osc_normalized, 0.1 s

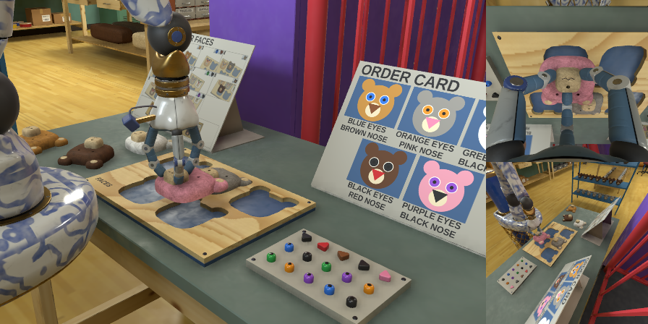R 348 -91 111, 0 0 -100, 50 87 0, 37, tips 0 -26 146, 25 15 146, -20 12 146. Base. Camera -163 -797 488, 64 66 -38, 72 -69 0

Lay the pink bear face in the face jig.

[0.000, 0.000, 0.000, 0.000, 0.000, 0.000, 0.69, 0.000, 0.000, 0.000, 0.000, 0.000, 0.000, 0.000, 0.000, 0.000, -0.005, -0.006, 0.001]
